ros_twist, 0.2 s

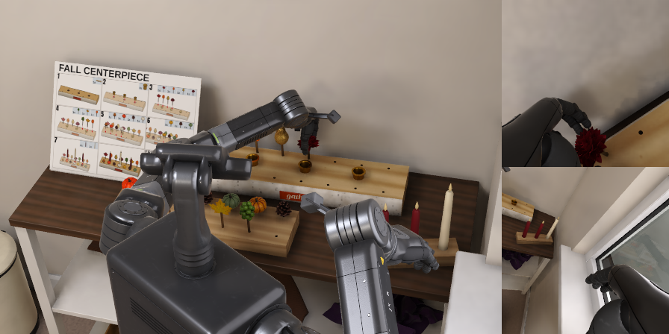R 188 -262 459, 0 0 -100, 100 0 0, 96, tips 15 -12 123, 21 106 124, 4 106 125, -13 107 122, -28 104 102. L 686 383 115, 7 5 -100, -86 -51 -8, 52, tips 15 -12 124, 24 -80 125, 6 -79 125, -10 -43 56, -22 -42 51. Base. Camera -560 -802 1446, 51 58 -63, 72 -69 -6

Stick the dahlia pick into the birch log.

right_twist: {linear: {x: 0.002, y: 0.001, z: 0.000}, angular: {x: 0.00, y: 0.00, z: 0.00}}
right_gripper: {position: 0.096}
right_thumb: {thumb_x: 0.000, thumb_y: 0.000, thumb_z: 0.000}
right_index: {index_x: 0.000, index_y: 0.000, index_z: 0.000}
right_middle: {middle_x: 0.000, middle_y: 0.000, middle_z: 0.000}
right_ring: {ring_x: 0.000, ring_y: 0.000, ring_z: 0.000}
right_little: {little_x: 0.000, little_y: 0.000, little_z: 0.000}
left_twist: {linear: {x: 0.000, y: 0.000, z: 0.000}, angular: {x: 0.00, y: 0.00, z: 0.00}}
left_gripper: {position: 0.057}
left_thumb: {thumb_x: -0.001, thumb_y: 0.017, thumb_z: 0.000}
left_index: {index_x: 0.001, index_y: -0.012, index_z: 0.000}
left_middle: {middle_x: 0.000, middle_y: -0.012, middle_z: 0.000}
left_ring: {ring_x: 0.000, ring_y: 0.000, ring_z: 0.000}
left_little: {little_x: 0.000, little_y: 0.000, little_z: 0.000}
cmd_vel: {linear: {x: 0.000, y: 0.000}, angular: {z: 0.00}}
